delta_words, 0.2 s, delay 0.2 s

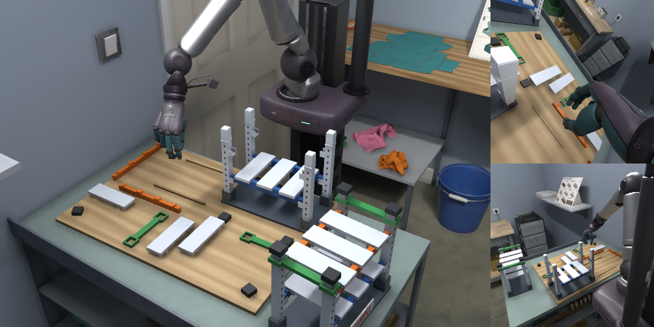R -201 785 1258, 0 100 7, -19 7 -98, 25, tips 15 26 124, 24 67 125, 7 67 125, -10 40 66, -21 39 60. Base. Camera 969, -1 55 83, 100 2 0

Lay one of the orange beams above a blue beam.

R left 71 down 87 near 3 tipnear 3 cw 16 tipleft 1 close 1t500500500i500500500m500500500r500500501l500500500 B500500500
